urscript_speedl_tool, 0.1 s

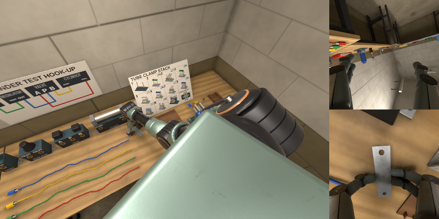R -187 825 428, 0 100 0, 60 0 80, 27, tips 0 -24 129, 12 20 130, -12 20 130. L -525 691 -271, -95 29 -10, 1 -30 -95, 126, tips 0 75 145, 12 -74 147, -12 -74 147. Base. Head -47 54. Camera 824, 0 81 59, 100 0 0

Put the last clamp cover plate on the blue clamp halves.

speedl(in_tool([-0.004, 0.006, -0.100, 0.00, 0.00, 0.00]), a=5) # right
rq_move(233) # right
set_thumb([0.000, 0.000, 0.000]) # right
set_index([0.000, 0.000, 0.000]) # right
set_middle([0.000, 0.000, 0.000]) # right
speedl(in_tool([0.000, 0.000, 0.000, 0.00, 0.00, 0.00]), a=5) # left
rq_move(0) # left
set_thumb([0.000, 0.000, 0.000]) # left
set_index([0.000, 0.000, 0.000]) # left
set_middle([0.000, 0.000, 0.000]) # left
set_base([0.000, 0.000, 0.00])
set_head([0.00, 0.00])
